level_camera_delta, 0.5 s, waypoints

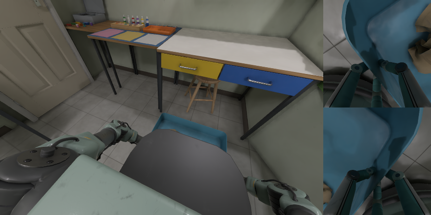R 325 943 126, 0 100 0, -39 0 -92, 0, tips 0 -10 146, 5 4 146, -6 4 145. L -73 944 294, 0 100 0, 39 0 92, 0, tips 0 10 146, 5 -4 146, -6 -4 146. Base. Head 22 48. Camera 1047, 0 74 67, 100 0 0

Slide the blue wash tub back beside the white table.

R500500501500500500518t500521487i477486480m524486481 L500502501500500500520t500481489i476516480m524515480 B595500500 E499500
